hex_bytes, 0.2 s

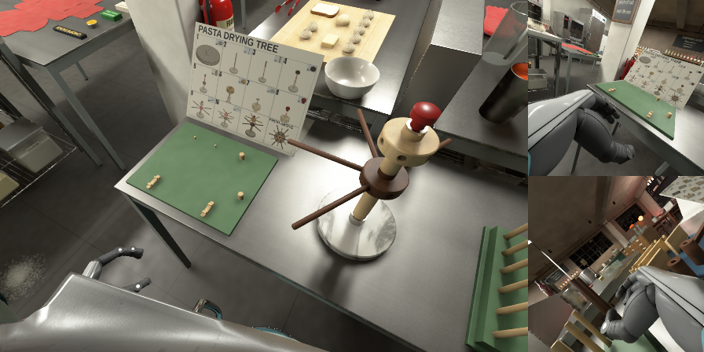R 614 509 141, -18 1 98, 98 -2 18, 14, tips 17 27 107, 17 67 108, 6 44 74. L -270 572 167, 76 50 42, 49 -1 -87, 54, tips 15 -12 124, 21 -81 125, 4 -81 125. Base. Camera 634, 0 81 59, 100 0 0

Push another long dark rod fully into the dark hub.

7DE81984A7FC815826DCB800800800800800800800800800800800800800800800701800800800800800800800800800800800800
